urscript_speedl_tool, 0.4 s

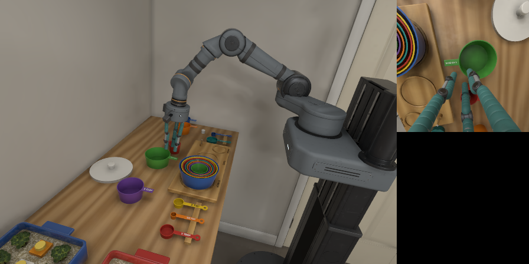R -73 530 891, -10 99 -5, -93 -11 -34, 32. Base. Camera 608, 4 45 89, 100 -9 0

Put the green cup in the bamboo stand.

speedl(in_tool([-0.007, 0.001, 0.058, 0.00, 0.00, 0.00]), a=5)
rq_move(255)
set_base([0.000, 0.000, 0.000])
